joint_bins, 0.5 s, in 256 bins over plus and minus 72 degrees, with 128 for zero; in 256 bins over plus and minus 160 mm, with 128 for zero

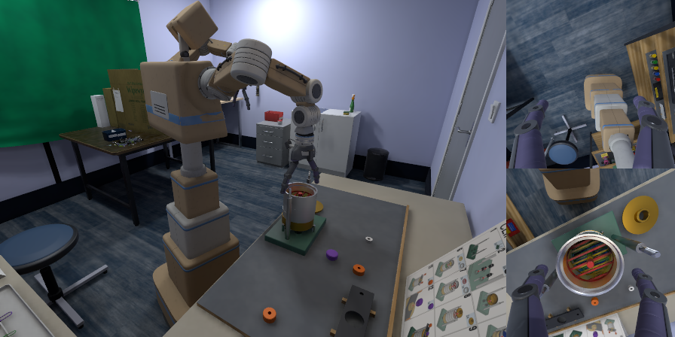R joints 54 118 -76 116 -66 6 100, 121 -593 205, 0 0 -100, 99 -14 0, 126, tips 0 -74 146, 0 73 147. L joints 128 10 -120 90 -68 37 -103, 411 149 353, 0 0 -100, 0 -100 0, 126, tips 0 75 146, 0 -74 147. Torso joints 605. Base. Camera -490 -1101 590, 57 72 -38, 78 -62 0

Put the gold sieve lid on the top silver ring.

127 126 139 127 119 131 134 218 128 138 128 128 119 128 128 128 128 128 128 128 128 255 128 128 128 128 128 128 128 128 128 128
